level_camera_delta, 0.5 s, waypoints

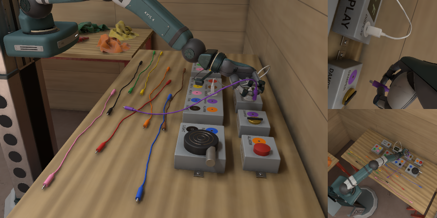R 274 369 798, 37 47 -80, 92 -9 38, 0, tips 18 37 106, 19 58 108, 6 45 63. Base. Camera 481, 0 46 89, 100 0 0

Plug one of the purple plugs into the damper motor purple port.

R502510499498500500499t501507496i501493496m500500500 B500500500
